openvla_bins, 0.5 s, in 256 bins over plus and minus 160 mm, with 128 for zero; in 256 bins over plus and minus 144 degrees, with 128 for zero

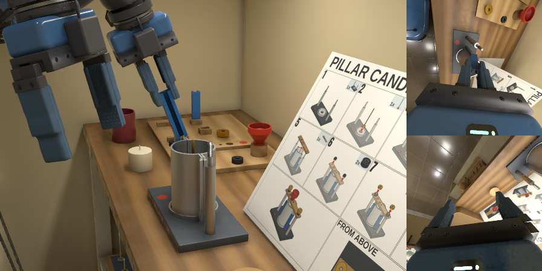R -125 -4 550, 24 94 25, 37 -33 87, 94. L -63 -67 841, 33 85 41, 89 -42 17, 19. Base. Camera 1254, 0 -95 -32

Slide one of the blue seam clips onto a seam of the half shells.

128 128 128 128 128 128 255 138 127 131 126 126 133 1 128 128 128
